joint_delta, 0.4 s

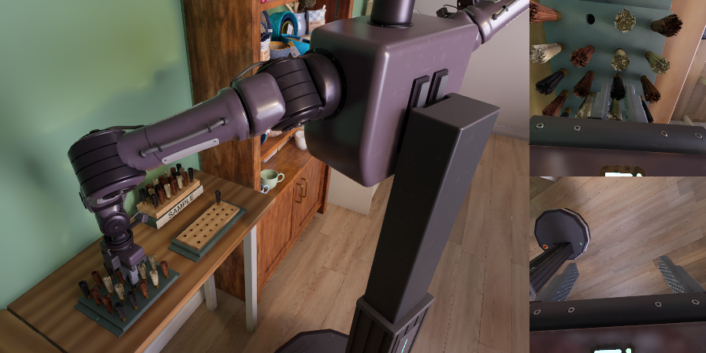R joints 38 141 -50 108 -77 36 76, 192 -589 491, 0 0 -100, 0 -100 0, 110. L joints 49 72 -91 78 -49 -4 28, 371 489 72, 0 0 -100, -92 -39 0, 18. Torso joints 936. Base. Camera -357 597 839, 65 -51 -56, -61 -79 1

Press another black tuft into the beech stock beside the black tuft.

R501500499500500500500500 L526546522560452492510482 B500500500
